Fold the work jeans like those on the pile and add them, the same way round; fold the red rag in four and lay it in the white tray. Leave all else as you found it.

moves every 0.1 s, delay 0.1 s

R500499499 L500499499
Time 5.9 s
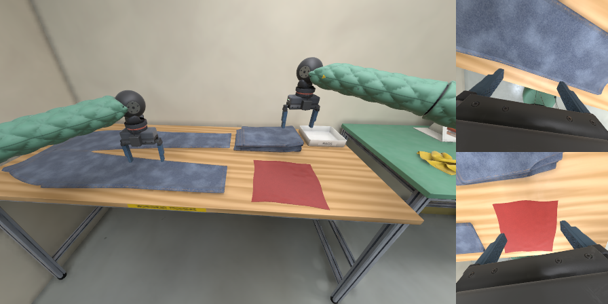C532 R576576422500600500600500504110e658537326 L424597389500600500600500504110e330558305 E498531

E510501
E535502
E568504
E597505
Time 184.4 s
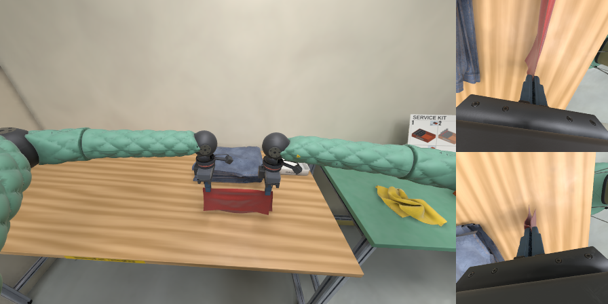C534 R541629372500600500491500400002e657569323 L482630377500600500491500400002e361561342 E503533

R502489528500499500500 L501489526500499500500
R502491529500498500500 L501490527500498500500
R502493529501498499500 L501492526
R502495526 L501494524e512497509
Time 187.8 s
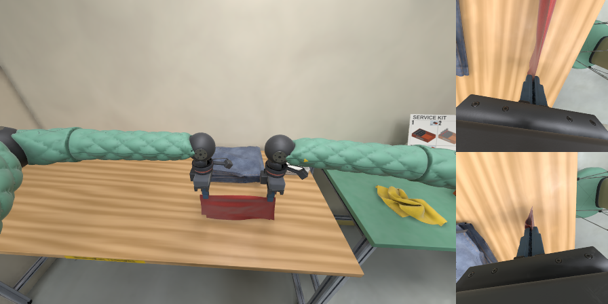C534 R540626358500600500495500400002e660567320 L481626361500600500494500400002e358559340 E503533

R498505470 L498504469
R499505479 L499504479
R500505491 L499504491499500500500
R500507499498501500500 L499507499498500500500
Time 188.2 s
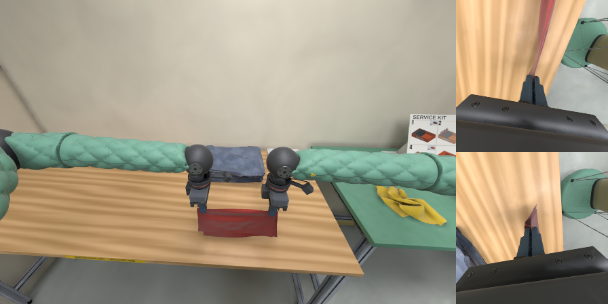C534 R539628346500600500495500400002e662569319 L480628349500600500494500400002e356560339 E503533

R500510506497501500500e497504503 L500510505497500500500
R500513509496500500500 L500514509496500501500
R501515512494499500500 L500516513494500501500
R501516515492500500500 L500516515492500501500
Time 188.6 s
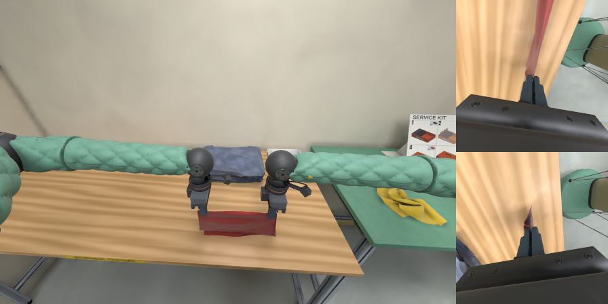C534 R539634348500600495494495400002e661572319 L480634351499600495494495400002e357564340 E503533

R502515518490500500500 L501515518490500500500
R502514518490500500500 L501513518490500500500
R501514518490500501500 L501513519490499501500
R501513518490500501500 L500513518490500501500
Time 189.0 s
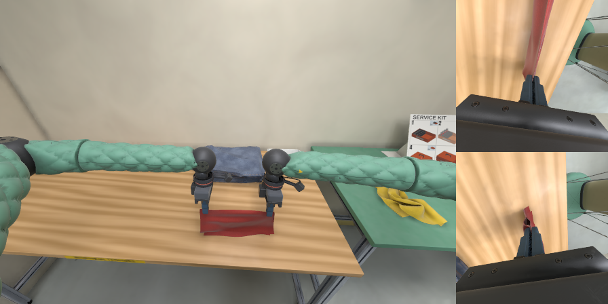C534 R540640355499598481494481402002e658576322 L481640358499598481494481402002e360568341 E503533

R501513518490500500500 L500514518489500501500
R501514518490500500500 L500514517490500501500e516511510
R501514517490500500500 L500514517490500501500e516510510
R502514517489500500500 L501514517490500501500e517513510
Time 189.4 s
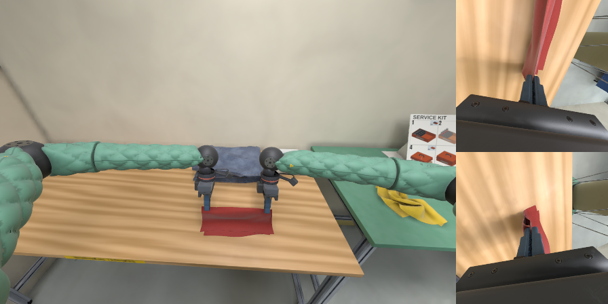C534 R540646362498595469495469405002e654579324 L481646365498595468495468405002e364571344 E503533

R501515517490500500500 L501515517490500501500e518514510
R501516517490500500500 L500516517490500501500
R501517517491500501500 L500517517491500500500
R502517516491500501500 L500518517491500500500
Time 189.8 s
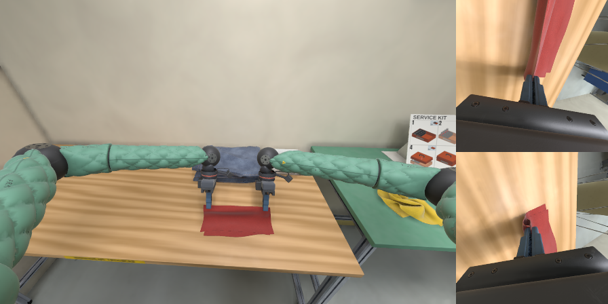C534 R541653369498589455495455411002e649583328 L482652372497589455495455411002e370576347 E503533

R501516515493500500500 L501516515493500501500
R501514512494500500500 L500513512494500501500
R501510508496500500500 L500510508496500501500
R501506505497499500500 L500506505497500500500
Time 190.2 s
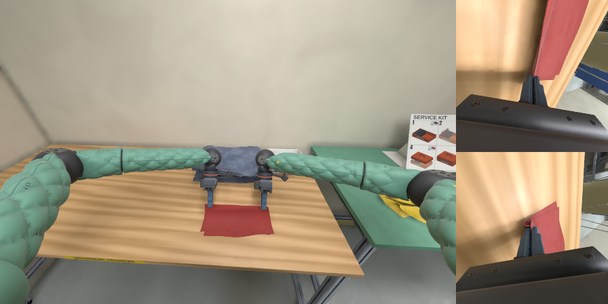C534 R541660375496583445495445417002e643588331 L482660378497583445496445417002e376581349 E503533

L499502502
R500499500 L499500500
hold
hold
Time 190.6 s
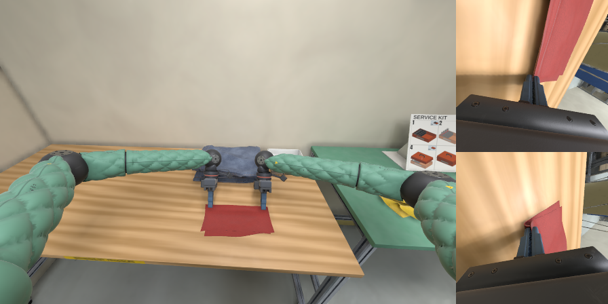C534 R541662377497582443496443418002e641589332 L482662380497582442496442418002e378583350 E503533

R501498500501500499510 L500497500500501501510
R501497500501500499520 L500496501500501501521
R501496501e494498505 L500496502
R500495501500500500515 L500496501
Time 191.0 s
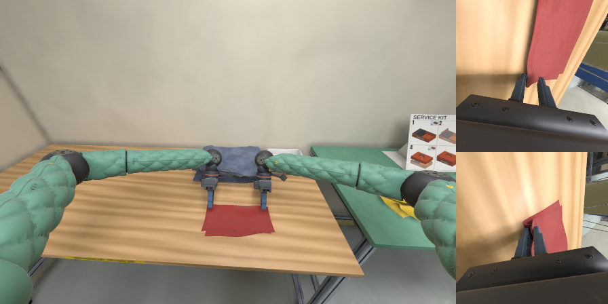C534 R541661377497582443495443418022e641588332 L482661381496582442496442418023e378583350 E503533

R499495501 L501495501
R499495500 L501494501
R500490505 L501490505e508496505
R501486509 L501486509501500500500
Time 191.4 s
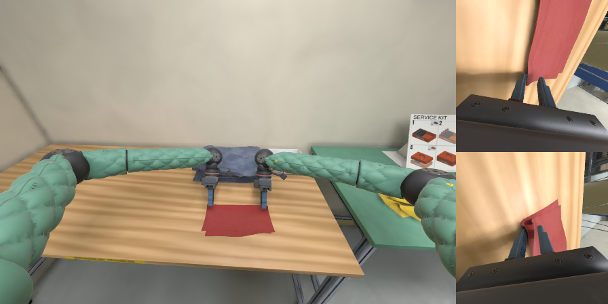C534 R541660378497582443495443418023e641587333 L482660381496582442496442418023e379582350 E503533

R500484508503500500500 L502484509504500500500
R500485504506500500500 L501485504506500500500
R500485501509500499500 L500486500509500499500
R500488498510500499500 L500489498510500499500
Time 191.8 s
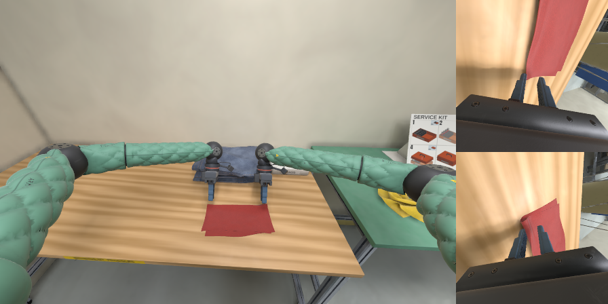C534 R542653381497586449495449414023e642583333 L483653384496586449495449414023e377577350 E503533

R499492497509500499500 L500493497509500499500
R499497496507500500500 L500496496506500500500
L500498498504500500500
R500499499
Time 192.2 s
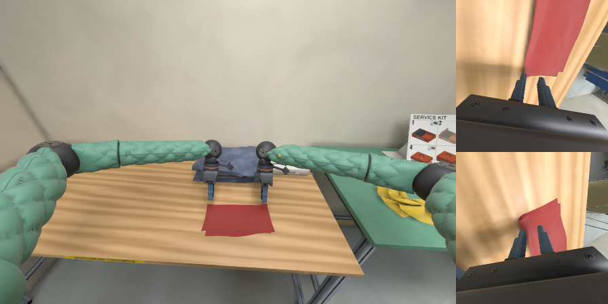C534 R541652380498591458495458409023e645581332 L483652384497590457495457410023e375575350 E503533

hold
hold
L500498498
hold
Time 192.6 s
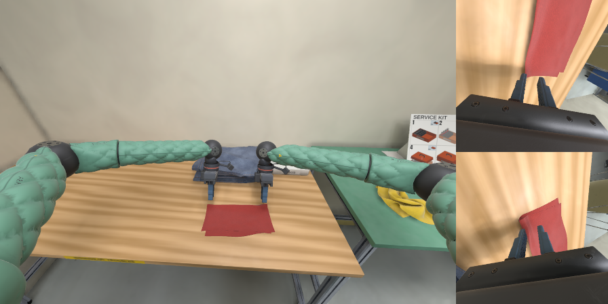C534 R541652380498591458495458409023e645581331 L483652384497591458495458409023e375575349 E503533

hold
R500498499 L500498499
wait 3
R499499494502500500497 L500499493501500500497
R499499488503500500496 L500499488502500500496e500500500
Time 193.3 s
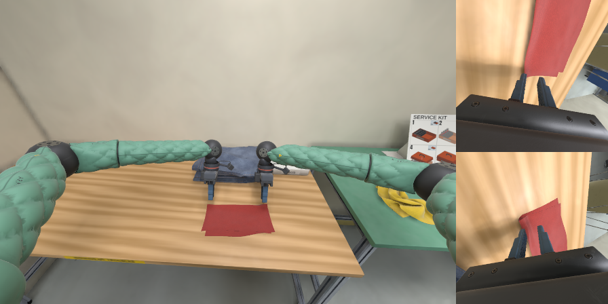C534 R541652380498591458495458409023e645581331 L483652384497591458495458409023e374575349 E503533

R499500480505500499500 L501500480504500499500e495500497
R499501475506500499500 L501500475506500499500e492501495
R498502471507500500500 L501503471507500499500e491503494
R499503470507500500496 L501504470507500499496
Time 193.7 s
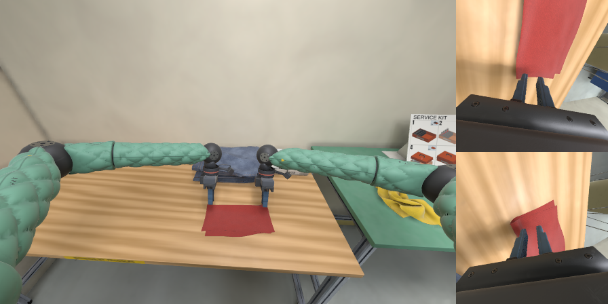C534 R541653373499593464494464407019e649581328 L483652377498593463495463407019e371574347 E503533

R499504470507500500500 L501504470507500499500
R499505468506500500500 L501505468506500500500
R499506467505500500500e509503491 L502506467505500500500
R499508467504500500500 L501508467504500500500
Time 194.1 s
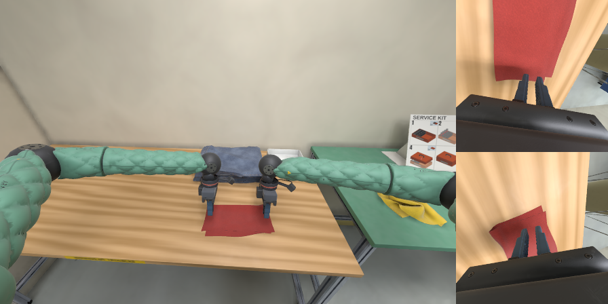C534 R541655362499596473494473404015e655582323 L484655365498596473494473404015e366575345 E503533

R499510474504500500500 L500510474504500499500e497506497
R499513482503500500500 L500513481503500499500
R500513490502500499500 L500513489502500500500
R500513495 L500512495
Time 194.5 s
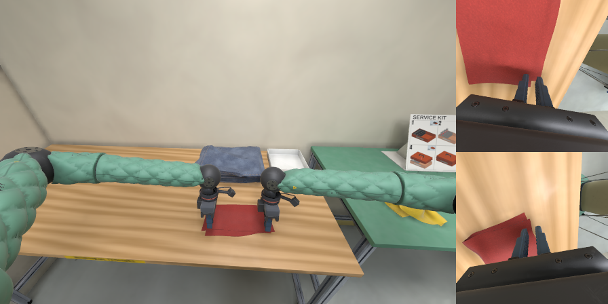C534 R540659351499598479494479402015e658584320 L484659354499598478494478403015e364577343 E503533

R500509498 L500508498
R500505499 L500505499
R500501499 L500502499
R499501499 L500502499
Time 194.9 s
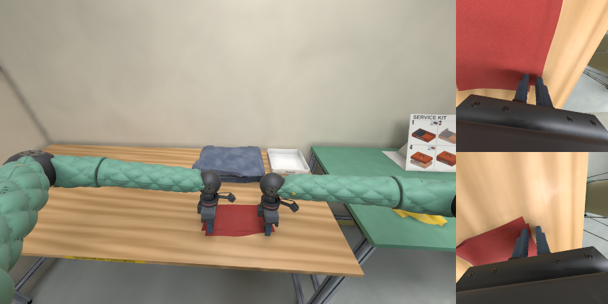C534 R540663350499598479494479402015e657586319 L484663353499598479494479402015e364579343 E503533

hold
R500501499
hold
hold
L500501498
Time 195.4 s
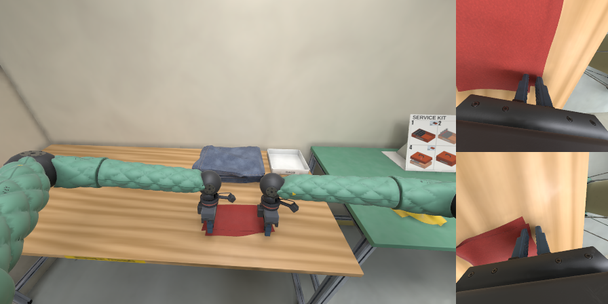C534 R540663350499598480494480402015e657586320 L484663354499598479494479402015e365579343 E503533

R501501499 L501501496
R502501499 L502501495
R504501500 L503501493
R505501500 L504501492
R505501499500500500500 L504501492
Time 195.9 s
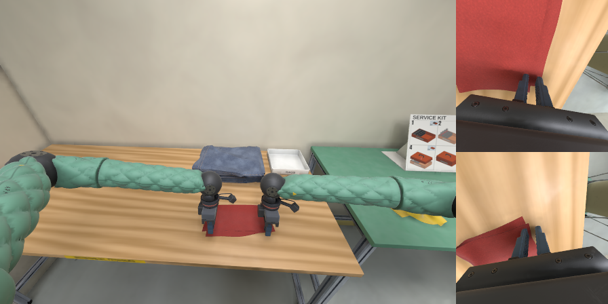C534 R541663350499598480494480402015e658586319 L485663352499598479494479402016e365579344 E503533

R504501499 L504501492
R504501499 L503501492
R504501500 L503501492
R504501500 L503501493
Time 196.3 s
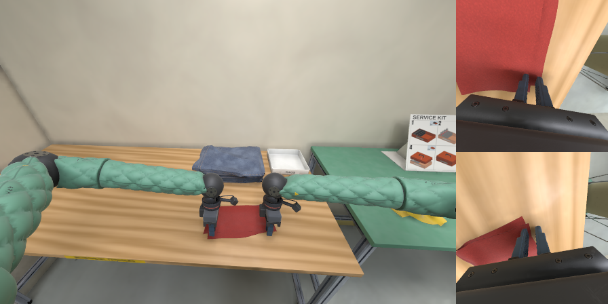C534 R543663351499598480495480402015e659585318 L487663350499598479494479402016e366580344 E503533

R504501500 L503501494
L502501495
hold
hold
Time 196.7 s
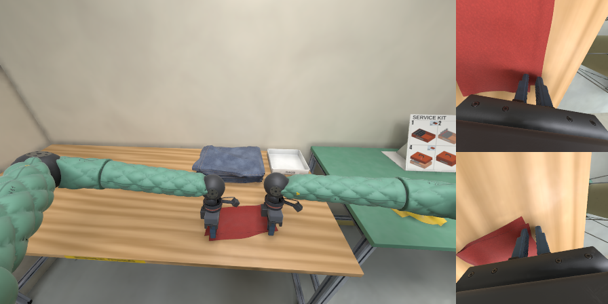C534 R544663351499598480495480402015e660585317 L488663348499598479494479402016e367581345 E503533

L500501498
hold
R500500499500500500504 L500500498500500500509
R500494499 L500498498
R500488499500500500507 L500494498500500500517
R498483499500499500500 L499488499
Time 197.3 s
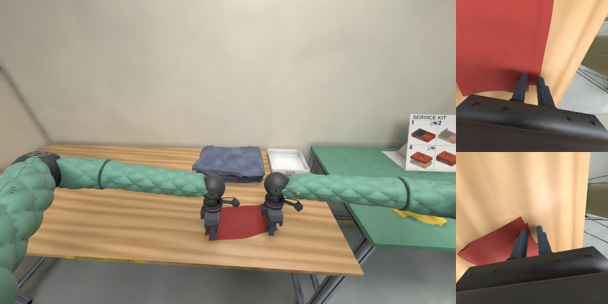C534 R544662351499598480495480402022e660585317 L488663348499598479495479402031e367580345 E503533

R497482499500496500504 L498484499500500500508
R496485500501492501500 L496481499500499500500e497489500
R495488500501488502503e495493507 L494480499500497500509
R493489502502484502500 L488477500501496500500
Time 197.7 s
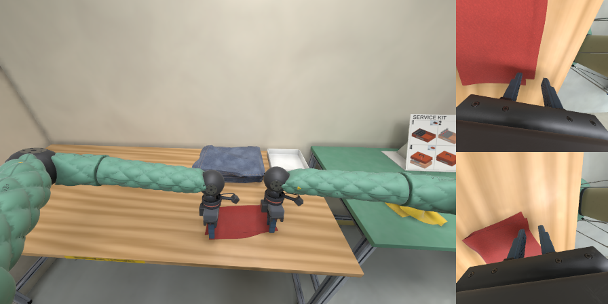C534 R543656351499598481502481402029e660582318 L487657347499598480495480402049e366577344 E503533

R492489503502482503504 L482476500501495501508
R491491504502481503500 L476476500501494501500
R491492505503482503504 L473479500501494501509
R490493505503481503500 L470480499501494501500
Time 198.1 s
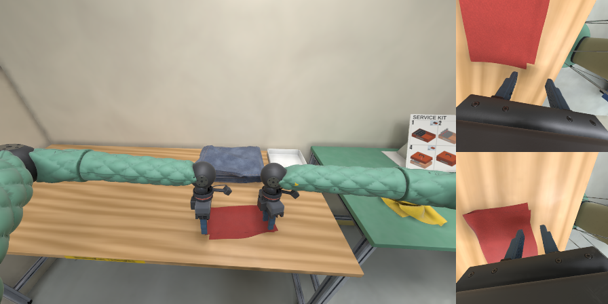C534 R540653353500599483528484405037e658580320 L479647348499598481503481402066e359572340 E503533

R490494505502481503503 L469481500501494501508
R490496506502481503500 L470482499501494501500e476487479
R489497506503481503504 L472484499501494501509
R489497506503481503500 L473484499502494501500
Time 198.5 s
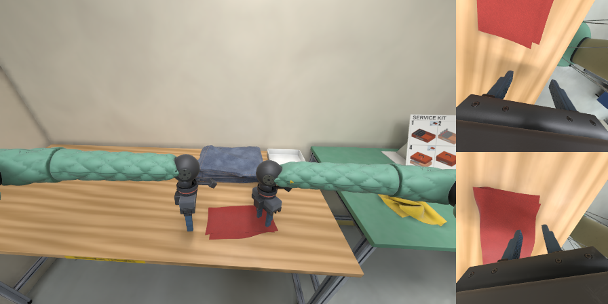C534 R536651355500599487553489416044e655579324 L467641348500598482512483402083e347567330 E503533

R490498505502481502504 L473485499502494501508
R490499505502481502500 L472485499501494501500
R489500504502481501503e489499511 L472486499501494501508
R489500505503481501500e487497512 L472486499501494501500
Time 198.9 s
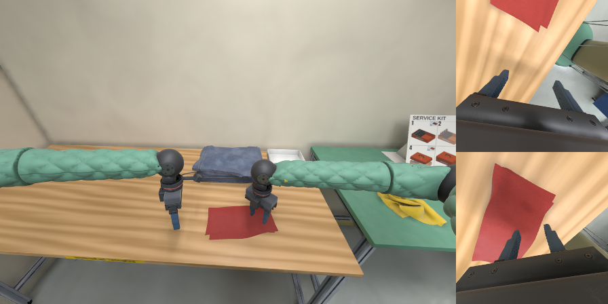C534 R532651358500599490574493433051e652579327 L456635348500599484521485403099e338563320 E503533

R489500505503481501504 L472486499502494501509
R489500505502481501500 L471487499502494501500
R488501505502481501500 L470487498502494502500
R487502505502481501500 L470488498501494502500e484495475
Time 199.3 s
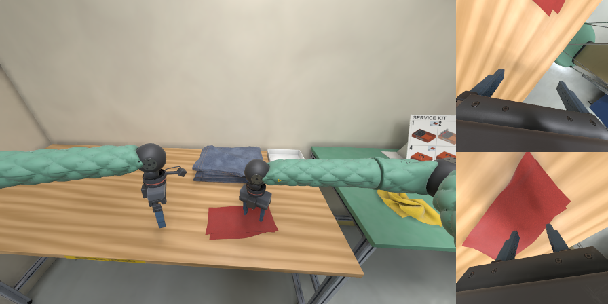C534 R527651360501600493590496456055e647577331 L443630348501599487529488405108e329561308 E503533

R488503505502481501500 L471489499501494501500e485493475
R487503505502481501500 L470490499501494501500
R487503505502482501500 L470491498502495501500
R488504505502483501500 L471492498502495501500
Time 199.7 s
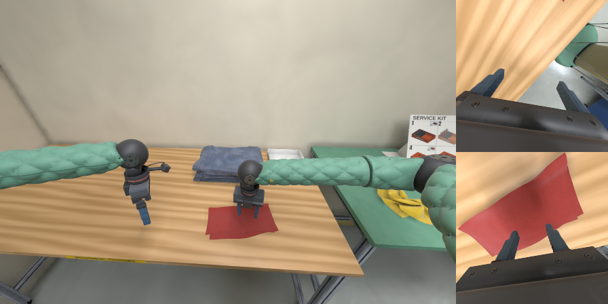C534 R521653363501600496598498482055e642577335 L431626348500599489537489408108e322558296 E503533

R489504504502485501500 L476493498501495501500
R491503503502487501500 L480495498501496501500
R494503503501490501500 L484496499501497501500
R495502502501493501500 L487497499
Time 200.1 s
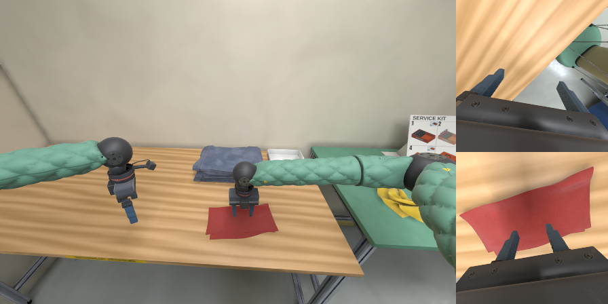C534 R517655365501600499600499502055e638578338 L421624348500600491543492410108e317558285 E503533

R496502501501495501500 L492497499500498500500
L496498498
hold
hold
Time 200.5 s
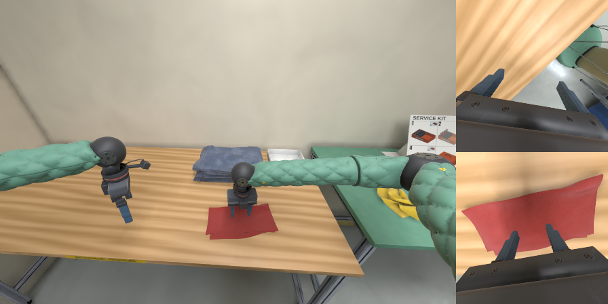C534 R515656366500600500600500508055e637578339 L418623348500600491545492411108e315559280 E503533

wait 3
L502498500
R502499500
hold
R501499499 L501499499
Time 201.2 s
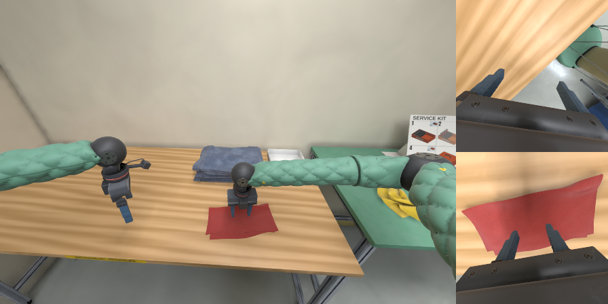C534 R516656366500600500600500508055e637578339 L418623348500600491545492411108e315559280 E503533

hold
hold
R501503499
R501508499
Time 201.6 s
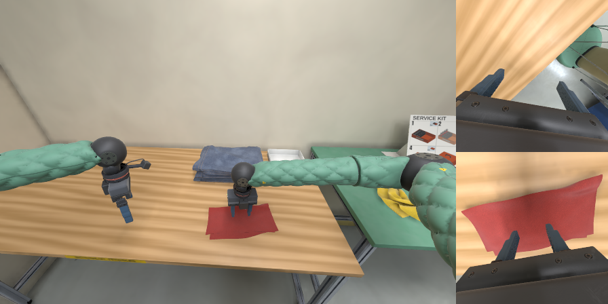C534 R516656366500600500600500508055e637578339 L418624348500600491545492411108e315559280 E503533

R501512499
R501512498
R501511498
R501510499
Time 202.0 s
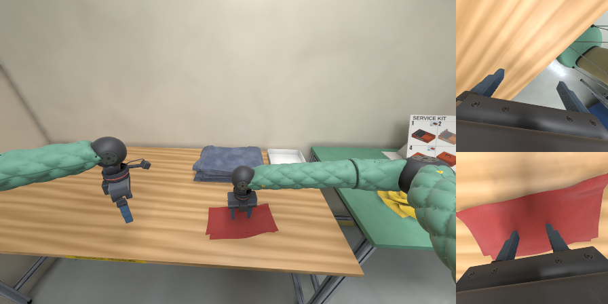C534 R516661366500600499600500508055e637581339 L418624348500600491545492411108e315559280 E503533

R501507499
R501505499
R501503499
R501503499
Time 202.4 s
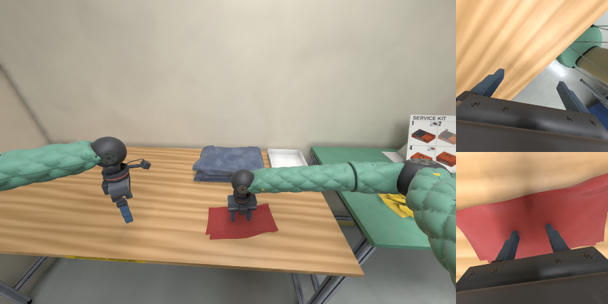C534 R516664366500600500600500508055e636583339 L418624348500600491545492411108e315559280 E503533

R501502499
hold
hold
R501502499500500500497
hold
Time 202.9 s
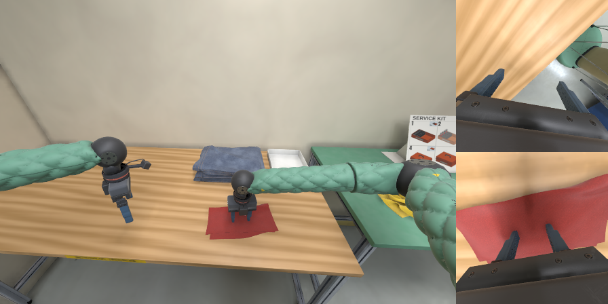C534 R516665366500600500600500508055e636583339 L418624348500600491545492411108e315559281 E503533

hold
R501502499500500500497
hold
hold
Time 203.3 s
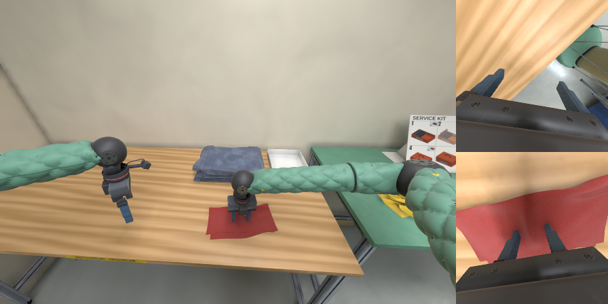C534 R516665366500600500600500508050e636583339 L418624348500600491545492411108e315559281 E503533

R501502499500500500497
hold
R501502499500500500497
hold
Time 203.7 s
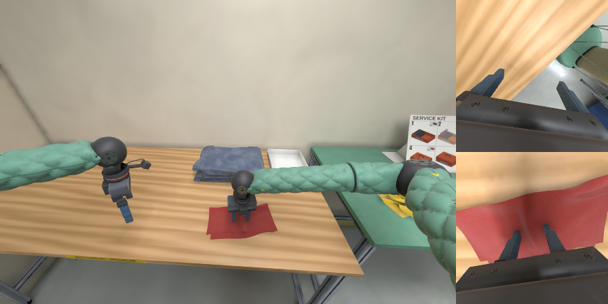C534 R516665366500600500600500508047e636583339 L418624348500600491545492411108e315559281 E503533

R501503499500500500497
hold
R502503499500500500497
hold
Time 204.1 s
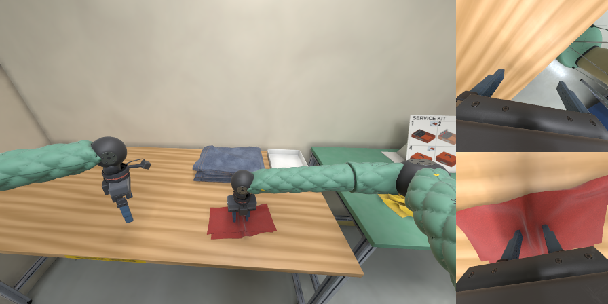C534 R516665366500600500600500508042e636583339 L418624348500600491545492411108e315559281 E503533

hold
hold
R501503499500500500496
hold
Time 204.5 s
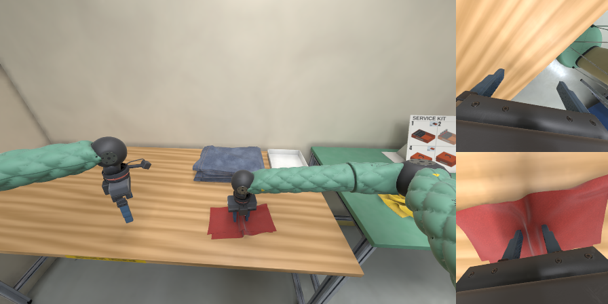C534 R516665366500600500600500508036e636583339 L418624348500600491545492411108e315559281 E503533

R501503499500500500495
hold
R501503499500500500495
hold
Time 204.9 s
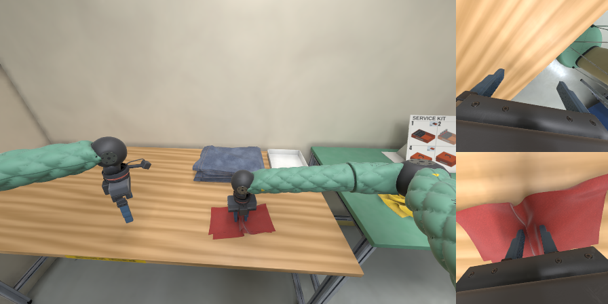C534 R516665366500600500600500508027e636583339 L418624348500600491545492411108e315559281 E503533

R502503499500501500495
hold
R501503499500500500495
hold
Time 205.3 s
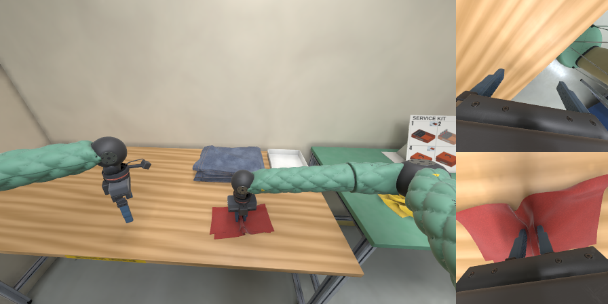C534 R516665366500600500600500508018e636583339 L418624348500600491545492411108e315559281 E503533

R501503498500500500495
hold
R502503499500500500495
hold
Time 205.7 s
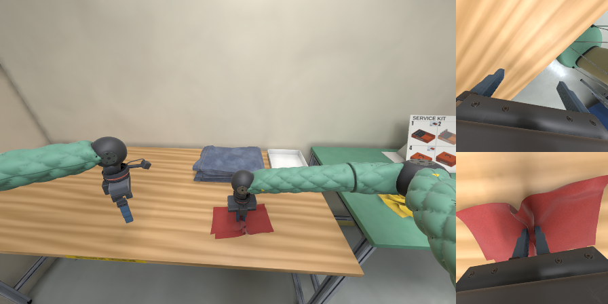C534 R516665366500600500600500508011e636583339 L418624348500600491545492411108e315559281 E503533

R502503499500500500496
hold
R502503499500500499496
R502503499500500499504
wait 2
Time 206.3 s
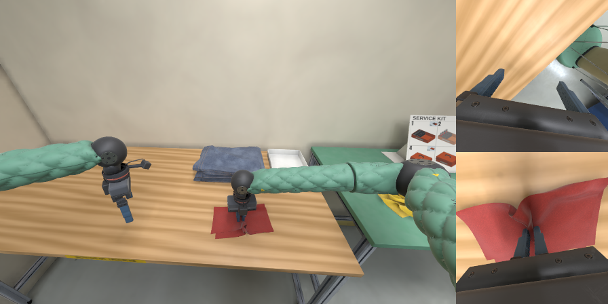C534 R516665366500600500600500508010e636583339 L418624348500600491545492411108e315559281 E503533

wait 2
R502502499500500500492
R502501499
Re497499502
R501500499500500500497
R501499498
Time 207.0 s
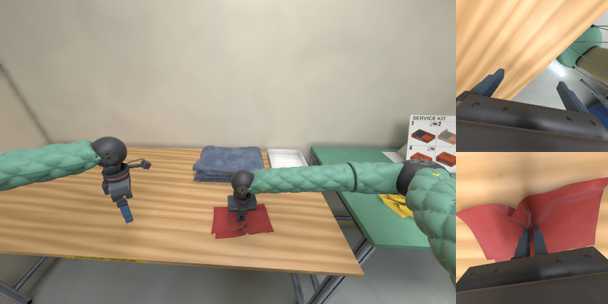C534 R516665366500600500600500508009e636583339 L418624348500600491545492411108e315559281 E503533

R501499498500500500497
hold
R501498499
R501497499
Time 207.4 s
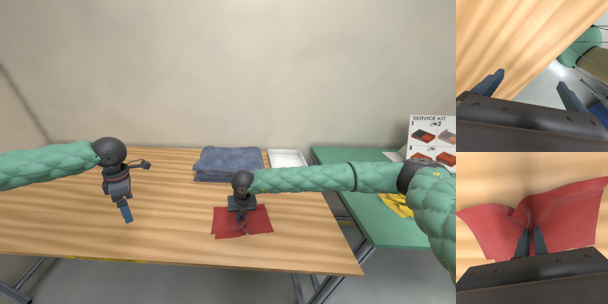C534 R516665366500600500600500508009e636582339 L418624348500600491545492411108e315559281 E503533

R501497499
R501496499
R501495499
hold
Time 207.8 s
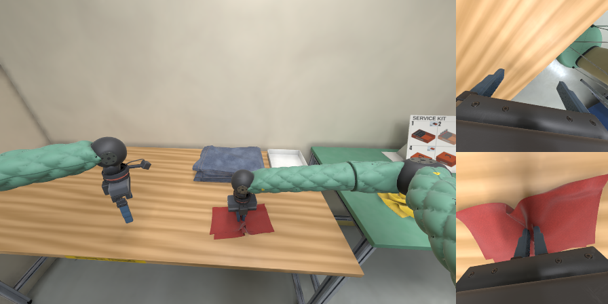C534 R516664366500600500600500508009e636582339 L418624348500600491545492411108e315559280 E503533

hold
R501498499
hold
hold
